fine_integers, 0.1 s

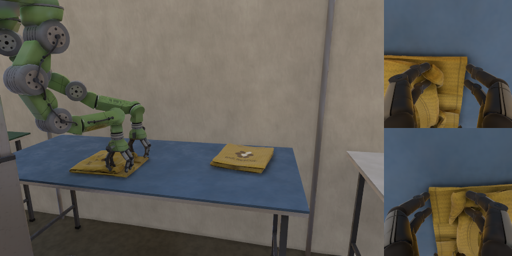R 362 -144 39, 0 0 -100, -44 90 0, 69, tips 18 -42 147, 18 42 146, -18 43 147, -18 -42 147. L 551 -52 39, 0 0 -100, 44 -90 0, 69, tips 18 42 146, 18 -43 147, -18 -43 147, -18 42 147. Base. Camera -342 -1241 548, 73 64 -24, 66 -75 -2
36249,-14350,3926,-7089,30595,24,6877,1824,-4235,14669,1842,4242,14646,-1842,4261,14652,-1842,-4248,14682,55104,-5199,3853,-30609,-7066,-15,6870,1810,4198,14650,1842,-4272,14703,-1842,-4263,14655,-1842,4235,14685,0,0,0

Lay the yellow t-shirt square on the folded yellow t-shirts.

36189,-14129,3965,-7089,30604,7,6864,1824,-4222,14671,1842,4207,14645,-1842,4263,14610,-1842,-4237,14690,55070,-4994,3960,-30620,-7070,-8,6886,1809,4210,14648,1842,-4270,14697,-1842,-4236,14660,-1842,4259,14682,6,-4,-4
